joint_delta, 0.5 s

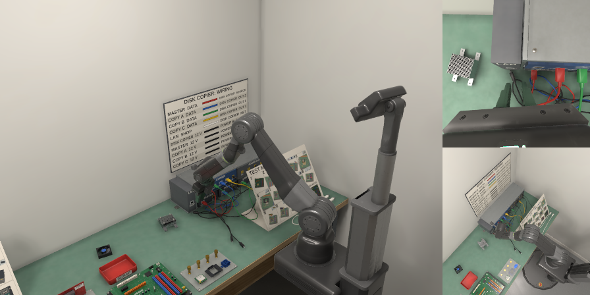R joints -17 51 80 -8 29 16, 680 107 98, 34 4 -94, 12 -99 1, 22. Torso joints 536. Base. Camera -664 1061 1189, 69 -57 -44, -65 -76 -4

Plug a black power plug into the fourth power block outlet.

R492544494491446502500 B500500500
